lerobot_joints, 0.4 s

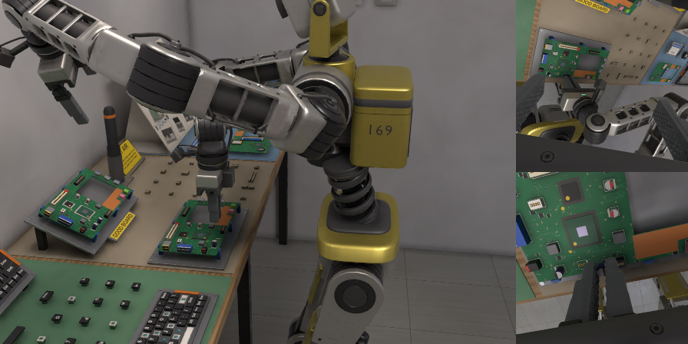R joints 79 8 -97 113 -103 87 -74, 278 37 926, 0 -1 -100, 0 -100 1, 9. L joints 126 43 -109 74 -36 91 -139, 475 181 1243, -9 -54 -83, 16 -83 53, 110. Torso joints 461. Base. Camera -37 1197 1569, 17 -90 -41, -98 -18 -2
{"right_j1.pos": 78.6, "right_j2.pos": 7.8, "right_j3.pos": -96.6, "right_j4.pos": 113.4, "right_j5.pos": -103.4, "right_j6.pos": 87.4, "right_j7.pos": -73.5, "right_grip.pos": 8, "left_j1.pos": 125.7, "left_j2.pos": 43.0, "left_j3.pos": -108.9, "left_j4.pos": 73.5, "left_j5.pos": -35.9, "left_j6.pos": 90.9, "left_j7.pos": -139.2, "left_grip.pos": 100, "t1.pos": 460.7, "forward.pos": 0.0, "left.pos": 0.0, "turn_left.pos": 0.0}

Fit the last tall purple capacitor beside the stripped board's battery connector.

{"right_j1.pos": 77.7, "right_j2.pos": 2.4, "right_j3.pos": -96.9, "right_j4.pos": 109.6, "right_j5.pos": -104.0, "right_j6.pos": 87.2, "right_j7.pos": -71.9, "right_grip.pos": 6, "left_j1.pos": 125.7, "left_j2.pos": 43.1, "left_j3.pos": -108.9, "left_j4.pos": 73.6, "left_j5.pos": -35.8, "left_j6.pos": 90.9, "left_j7.pos": -139.3, "left_grip.pos": 100, "t1.pos": 460.7, "forward.pos": 0.0, "left.pos": 0.0, "turn_left.pos": 0.0}
